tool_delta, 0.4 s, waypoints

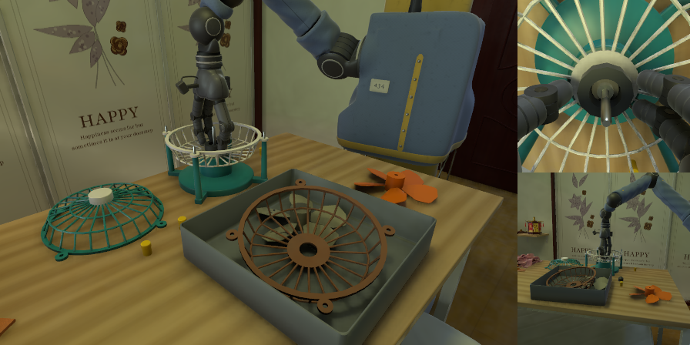R -114 274 777, 0 100 1, -57 0 82, 58, tips 0 -41 176, 15 40 178, -15 40 178. Base. Camera 384, 0 43 90, 100 1 0

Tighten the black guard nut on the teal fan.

R500499500500500419485t500509501i500492500m500491500 B500500500
